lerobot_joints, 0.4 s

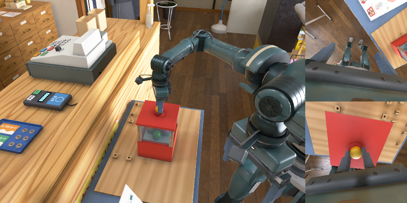R joints 76 86 -76 116 -91 91 -134, 362 -405 256, 0 0 -100, -28 -96 0, 31. L joints 112 30 -82 99 -67 105 -106, 406 94 448, 0 0 -100, 0 -100 0, 110. Torso joints 489. Base. Camera 717 275 876, -34 -72 -61, -91 42 1
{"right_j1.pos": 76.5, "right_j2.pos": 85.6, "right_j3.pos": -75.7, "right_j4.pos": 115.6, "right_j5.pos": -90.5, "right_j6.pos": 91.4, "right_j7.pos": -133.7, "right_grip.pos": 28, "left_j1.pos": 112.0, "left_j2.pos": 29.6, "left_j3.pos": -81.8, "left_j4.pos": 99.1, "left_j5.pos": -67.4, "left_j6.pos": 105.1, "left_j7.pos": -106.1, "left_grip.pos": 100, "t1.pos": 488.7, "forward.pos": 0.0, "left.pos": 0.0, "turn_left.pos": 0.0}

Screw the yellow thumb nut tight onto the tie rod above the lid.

{"right_j1.pos": 75.9, "right_j2.pos": 85.3, "right_j3.pos": -75.0, "right_j4.pos": 115.5, "right_j5.pos": -90.5, "right_j6.pos": 91.5, "right_j7.pos": -116.3, "right_grip.pos": 0, "left_j1.pos": 112.0, "left_j2.pos": 29.7, "left_j3.pos": -81.8, "left_j4.pos": 99.0, "left_j5.pos": -67.4, "left_j6.pos": 105.0, "left_j7.pos": -106.2, "left_grip.pos": 100, "t1.pos": 488.6, "forward.pos": 0.0, "left.pos": -0.1, "turn_left.pos": 0.0}
